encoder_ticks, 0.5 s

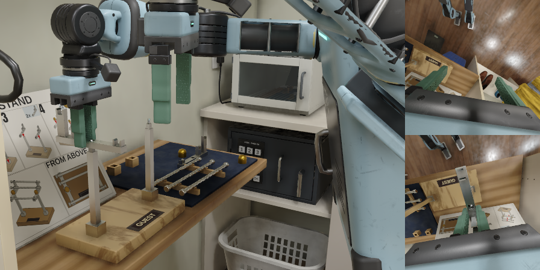R joints 101 -3 -83 56 87 -96 75, 531 40 221, -1 0 -100, 28 96 0, 17. L joints 140 51 -106 127 -61 88 -108, 321 206 334, 0 0 -100, 0 100 0, 110. Torso joints 504. Base. Camera 181 788 462, 16 -95 -28, -98 -17 2
3200,2017,1098,2688,3037,960,2903,17,3641,2624,847,3491,1348,3052,824,110,504,0,0,2048

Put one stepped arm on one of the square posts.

3188,2019,1095,2691,3029,969,2904,0,3641,2624,847,3490,1348,3052,824,110,504,0,0,2048
